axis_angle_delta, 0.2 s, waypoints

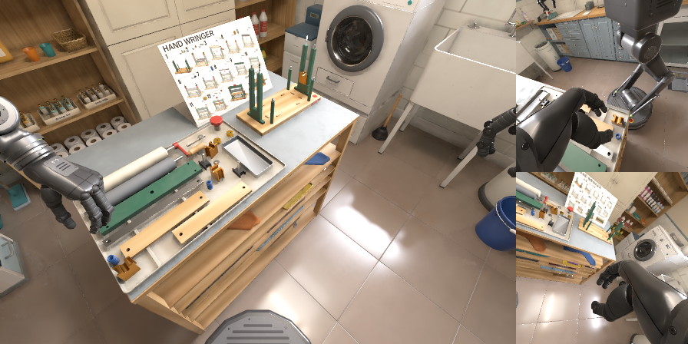R 326 -396 1162, 0 0 -100, 94 34 0, 32, tips 15 23 124, 23 70 125, 6 71 126, -10 40 66, -22 39 60. L 282 342 1021, -36 9 -93, 4 100 8, 34, tips 15 -22 125, 24 -71 125, 6 -71 125, -10 -40 66, -22 -39 60. Base. Head 0 50. Camera 71 0 1438, 64 0 -77, 0 -100 0

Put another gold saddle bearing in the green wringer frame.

right position: 0.0 0.0 0.0; gripper: 3.2; thumb: 0.0 0.0 0.0; middle: 0.0 0.0 0.0; ring: 0.0 0.0 -0.1; little: 0.0 0.0 0.0
left position: -0.6 -0.9 -1.9; rotation: 0.10 0.28 -0.95 10.5; thumb: 0.0 0.0 0.0; index: 0.0 0.0 0.0; middle: 0.0 0.0 0.1; ring: 0.0 0.0 0.0; little: 0.0 0.0 0.0
base: 0.0 0.0 0.0
